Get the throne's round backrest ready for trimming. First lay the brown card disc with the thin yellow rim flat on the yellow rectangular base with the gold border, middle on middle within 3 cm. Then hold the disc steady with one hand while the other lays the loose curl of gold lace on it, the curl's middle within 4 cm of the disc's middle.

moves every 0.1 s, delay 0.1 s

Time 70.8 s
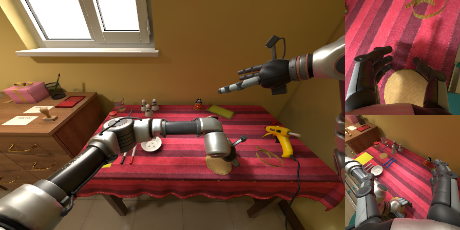C537 R555542349443550566574495567126t500425645i523574647m500574647r477574647e634580293 L572625337558572538530524408045t500532645i523470646m500470646r477470646e455577321

Lt500501500
L500503501500500500500
Lt500502500
L499503500
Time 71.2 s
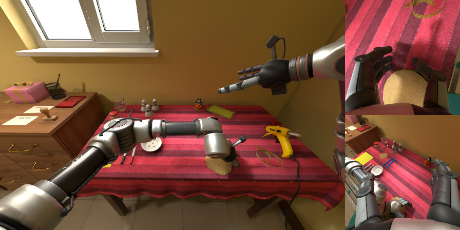C537 R555541349443550566574495567126t500425645i523574647m500574647r477574647e634580293 L572626337559572537530523408044t500531645i523470646m500470646r477470646e455578321

L494502496
L488501492500499501500t500503501
L482501488500497501500
L480501486500496501500t500504501
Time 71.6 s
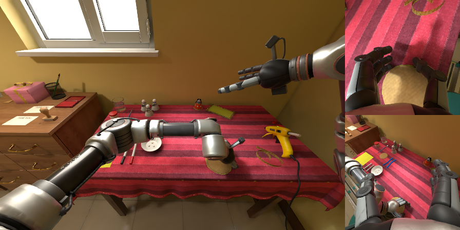C537 R555542349443550566574495567126t500425645i523574647m500574647r477574647e634580293 L570626335559572538531523408044t500531644i523470646m500470646r477469647e453578322

L479501485500496501500
L480501485500495502500
L482502486500494502500
L484502487499495501500
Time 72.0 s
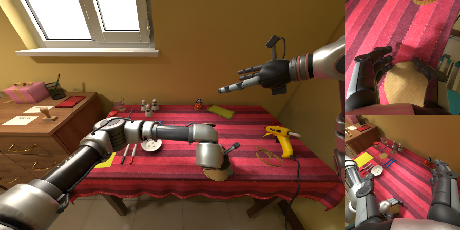C537 R555541349443550566574495567126t500425645i523574647m500574647r477574647e634580293 L561625328556572541537523410046t500533645i523470646m500470646r477469647e448578322

L486502489499495501500
L488501491500495502500
L490501492500497502500
L493500493500498502500
